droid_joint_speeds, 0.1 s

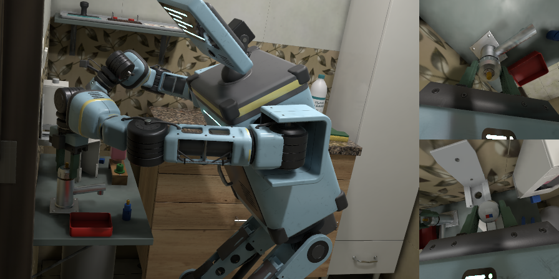R joints 99 69 -54 129 -118 87 57, 517 -330 983, 61 -4 -79, -6 -100 0, 41. L joints 115 -8 -81 57 -100 95 -80, 553 -90 876, 0 0 -100, -58 82 0, 46. Torso joints 358. Base. Camera 672 1279 1441, -35 -89 -30, -94 32 14

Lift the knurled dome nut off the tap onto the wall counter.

[0.00, 0.00, 0.00, 0.00, 0.00, 0.00, 0.00, 0.72, -0.03, 0.00, 0.06, 0.00, -0.07, 0.03, 1.99, 0.66, 0.000, 0.000, 0.000, 0.00]
